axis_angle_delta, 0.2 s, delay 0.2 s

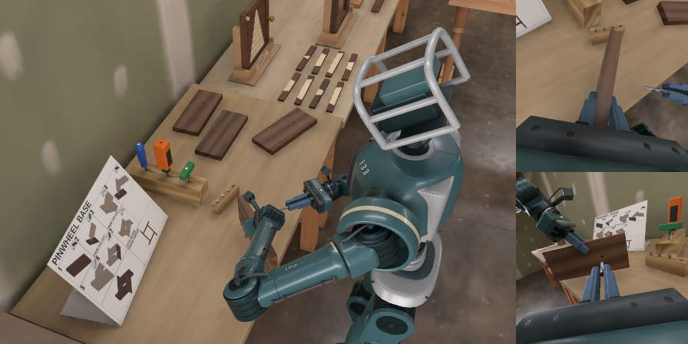R 351 -103 919, 70 71 0, 71 -70 0, 8. L 417 33 936, 39 -41 -82, -72 -70 1, 22. Base. Camera 6 1011 2240, 27 -65 -71, -93 -36 -2

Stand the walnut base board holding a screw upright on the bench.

right position: 4.2 4.2 -1.5; rotation: -0.75 0.67 0.03 0.7; gripper: 0.0
left position: 0.0 0.0 0.1; rotation: -0.83 -0.52 -0.21 0.1; gripper: 0.0
base: 0.0 0.0 0.0
